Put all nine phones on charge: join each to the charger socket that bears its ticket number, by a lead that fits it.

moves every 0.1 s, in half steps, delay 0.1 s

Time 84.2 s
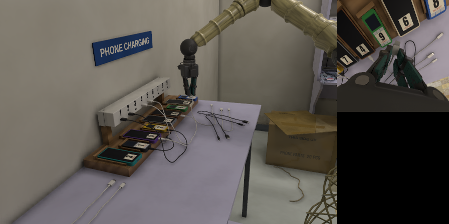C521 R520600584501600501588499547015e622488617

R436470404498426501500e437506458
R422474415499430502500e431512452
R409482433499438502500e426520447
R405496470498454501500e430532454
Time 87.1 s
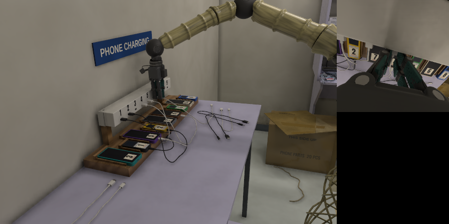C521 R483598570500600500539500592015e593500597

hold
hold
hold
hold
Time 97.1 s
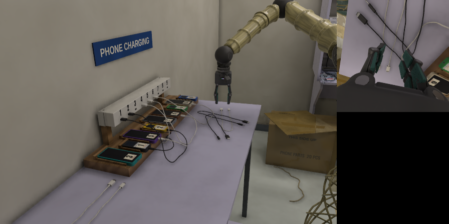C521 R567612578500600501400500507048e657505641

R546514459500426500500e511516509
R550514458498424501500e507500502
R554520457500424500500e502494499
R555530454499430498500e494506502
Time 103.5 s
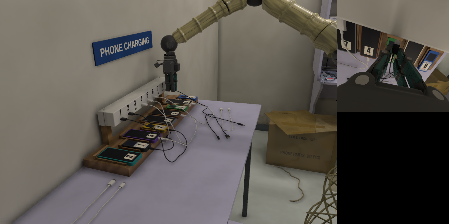C521 R498598596500600500539500592015e606488603

R490498503
R490496503
R488498503
R485498506501500502500
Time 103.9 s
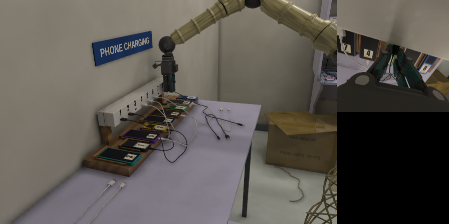C521 R496598597501600500539500592015e604489603

R483498507
R483498507
hold
R487500506
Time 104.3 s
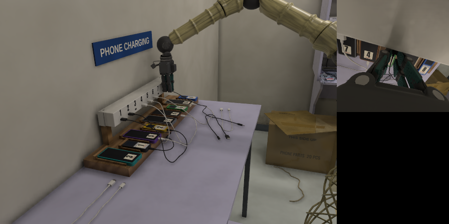C521 R495598597502600499539500592015e603491602

hold
hold
hold
hold
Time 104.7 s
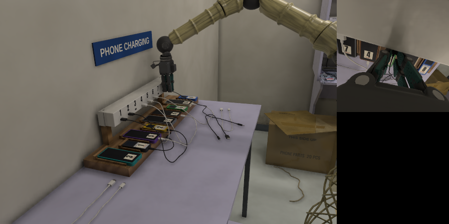C521 R495598597502600499539500592015e603491602

hold
hold
hold
hold
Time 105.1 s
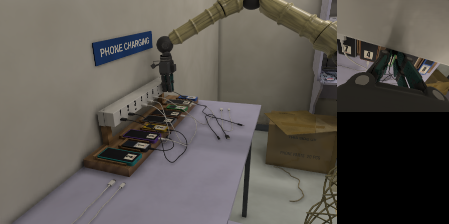C521 R495598597502600499539500592015e603491602

hold
R492500502
R498500501501500504512
R500500500
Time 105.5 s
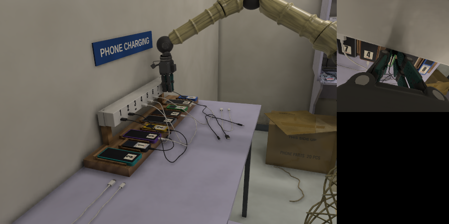C521 R495598597501600500539500592015e603490602

hold
hold
R504492499
R509472495
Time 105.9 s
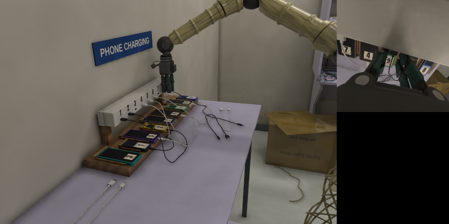C521 R495598598500600500539500592027e604490602

R522454489500496500521
R557454473500482500500e555464523
R589468455500464500500e577464540
R600492435500444500500e570474540
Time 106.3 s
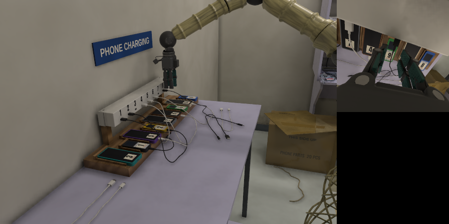C521 R503590594500600500530500595048e615483607

R591514419500430500500e551488533
R573532409500422500500e528502523
R559538410499420498500e506512515
R550538410499420498500e495518510
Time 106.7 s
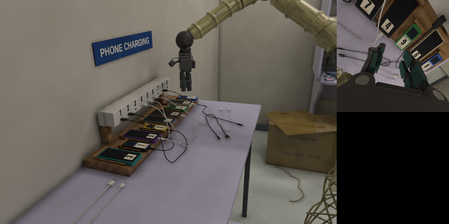C521 R521594576499600500478499598048e622482612

R547540411499420498500e490520507
R547540413498420499500
R547538413498420499500
R547538411498420501500e475516495
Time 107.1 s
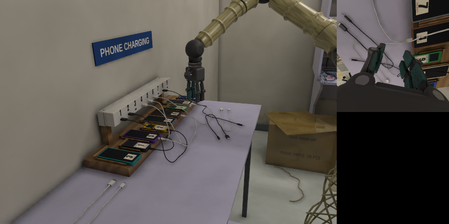C521 R531602558500600500427500568048e619485612

R548542409498422501500e470518490
R552546403498422501500e463516480
R554548400498426501500e453516468
R548552410500440500500e450514465
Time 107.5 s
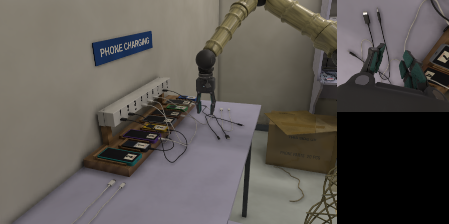C521 R541612537500600500401500515048e610488607

R540554425500454500500
R527546450498474499500
R515532473498490499500
R507516489
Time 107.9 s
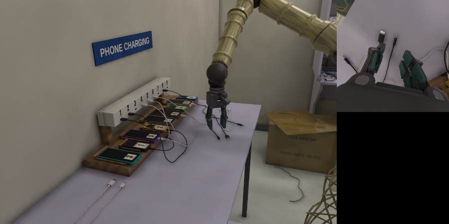C521 R549622523500600500401500486048e602490600

R503506497
hold
hold
hold
hold
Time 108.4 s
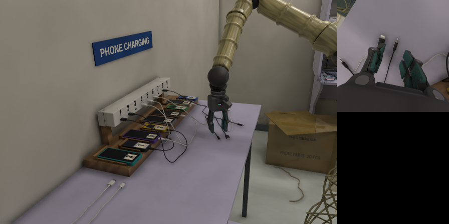C521 R549624522500600500401500486048e601490600

R498498499
R498500499
hold
R500500500
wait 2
R500512500500500500468
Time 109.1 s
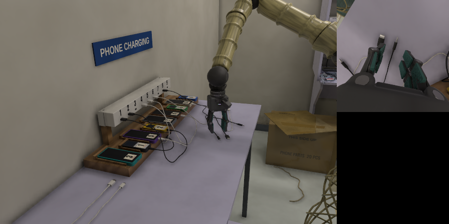C521 R549624522500600500401500486048e601490600

R500524500500498500500
R498532501e484518496
R498532501501498502500e485518498
R501524502
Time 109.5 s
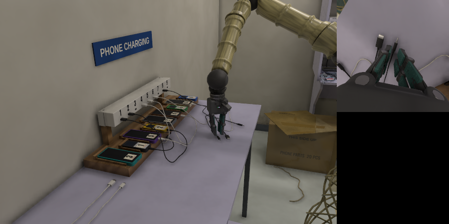C521 R548629523500600500401500485016e598494599

R502516499
hold
R500502500
hold
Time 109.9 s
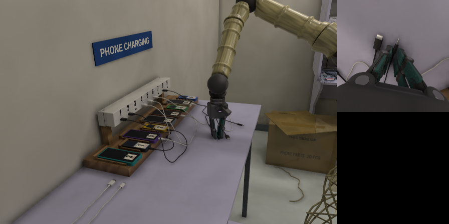C521 R548632523500600500401500485016e597494598

R500500500500500500492
R500500500500500500484
hold
hold
hold
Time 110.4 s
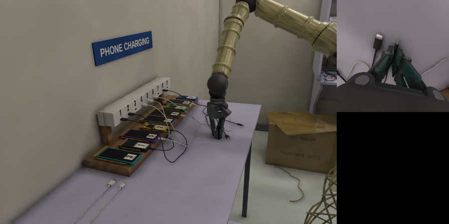C521 R548632523500600500401500485008e597494598

hold
R500478500
R501454502500504500500
R499434519500526500500e543472527
R496428541499550498500e557470537
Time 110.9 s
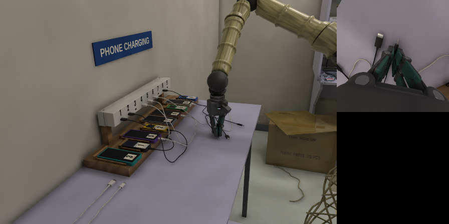C521 R548626524499600500401499488008e602490601

R493444561499564498500e558474539
R491466569501572498500e550480533
R491484569502576499500e541486525
R493490567502576499500e537486518
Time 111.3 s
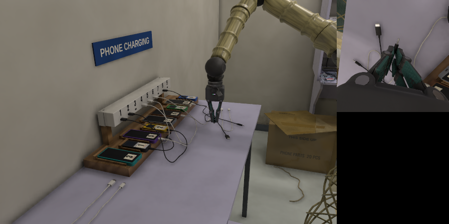C521 R547615537500600499407500537008e614486609

R494494564502574499500e531486514
R492494565502574499500e528486510
R492494563502576499500e526484509
R494496562502576499500
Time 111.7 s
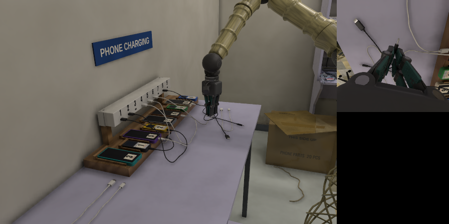C521 R545614552500600500441500581008e621483612

R492496565502574499500
R491498567500574500500e522486504
R484502572500574500500e516492504
R476508574502574499500e502496499
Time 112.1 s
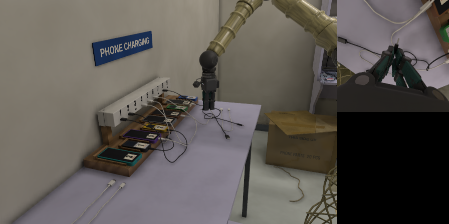C521 R544614566500600499494501600008e625480613

R464522567502564499500
R454532555502552499500
R459532537502530499500
R470522517
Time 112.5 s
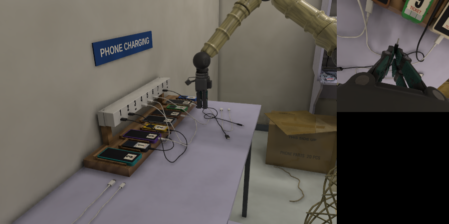C521 R536619580501600500538500593008e620483611

R485510505501500502500
hold
hold
hold
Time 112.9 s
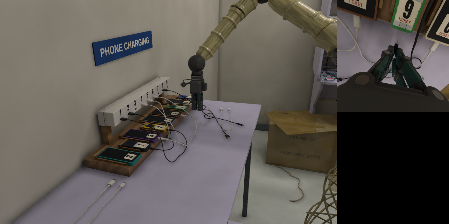C521 R533621582500600500539500592008e618484611

hold
hold
R501500498
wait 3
R494502502
R487508506
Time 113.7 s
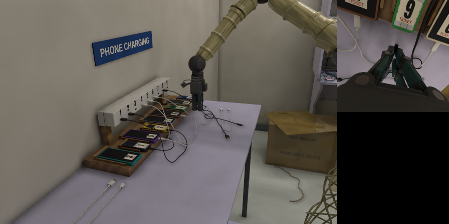C521 R533621581500600500539500592008e618485611

R485508506
R487502506e497512505
R490500503
R490498503
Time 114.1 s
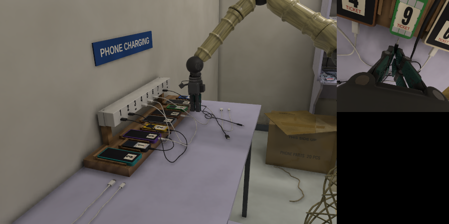C521 R530623583500600500539500592008e616487612

R485498505
R481498506
R481500508
R481500508
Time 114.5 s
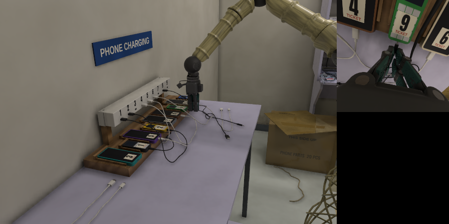C521 R527623584501600500539500592008e615488611

R485500506
hold
hold
R494500502
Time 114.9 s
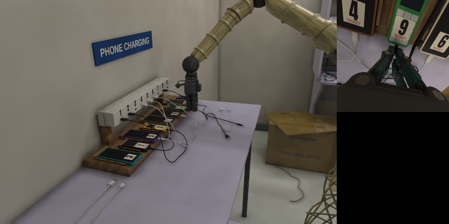C521 R526623584501600499539500592008e614489611

R500500500501500504512
hold
hold
hold
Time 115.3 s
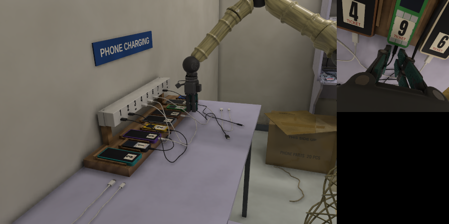C521 R525623585500600500539500592020e614488611

R501494498
R503474497
R505450496500496500528e525482507
R518430490500478500500e543480518
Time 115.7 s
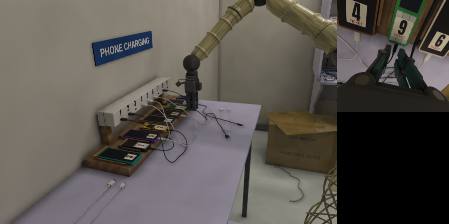C521 R526617584500600500538500593020e617486612

R532426482500456500500e554482528
R545448476500438500500e553492532
R552474470500428500500e546506534
R554496469499424498500e537516535
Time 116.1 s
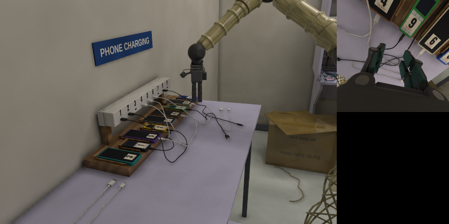C521 R535606579499600500496500600048e629484618

R550506471499426498500e528522531
R548512473500426500500e526524530
R546512474500426500500e526526530
R545510476500426500500e523526529
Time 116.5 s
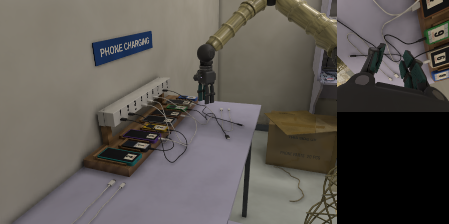C521 R545608574500600500443500582048e635489625

R545510476500426500500e523526527
R543512475500426500500e519526523
R543512475500426500500e517526522
R543510475500426500500e517524522
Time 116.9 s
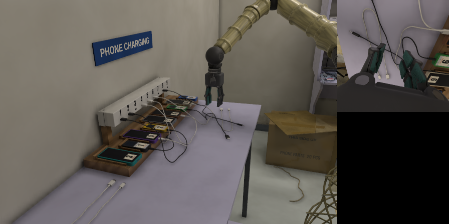C521 R555611569499600500408499539048e640494630

R544510474499426498500e516524520
R546512474499426498500e516524518
R548514473500426500500e516524518
R552516472500426500500e516520518
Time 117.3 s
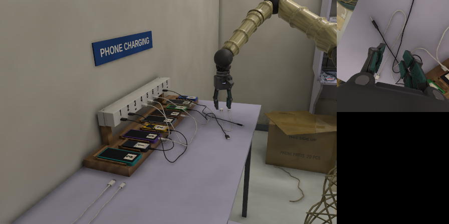C521 R565614563500600500401500484048e643499634

R554520471498426501500e513522515
R555528469498430501500e505522511
R554536469500438500500e495520506
R541536477500460500500e492516502
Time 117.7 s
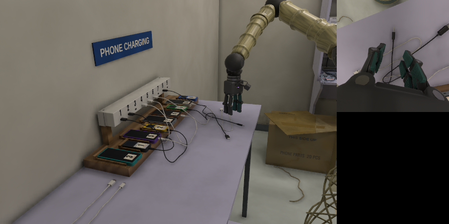C521 R576620557499600500422500437048e644504637

R525528486499484498500e490512501
R513516494499496498500
hold
hold
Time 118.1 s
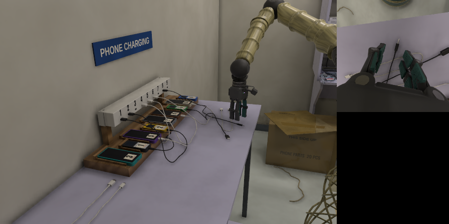C521 R580624555500600500428500431048e643505637

hold
R504512486500496500469
R505526475500492500500
R499536484500492500500
R492536500500494500500e478512496
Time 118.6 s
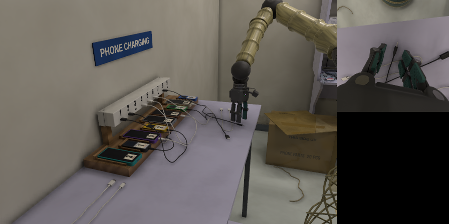C521 R580628552500600500430500428022e637505634

R489524512
R487510512
R488506510501500502483
hold
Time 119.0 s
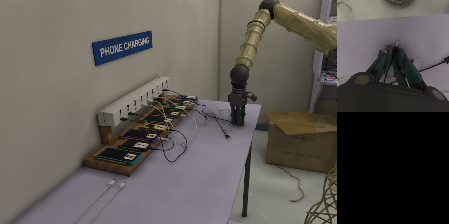C521 R578632553500600500432500427016e636507634

hold
hold
hold
hold
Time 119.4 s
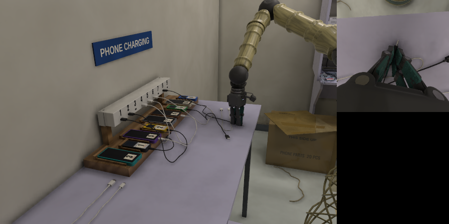C521 R578632553499600499432499427008e636507634

R499482504
R498458507502506499500e528488508
R494434523500528500500e553492518
R487428541500554500500e568494524
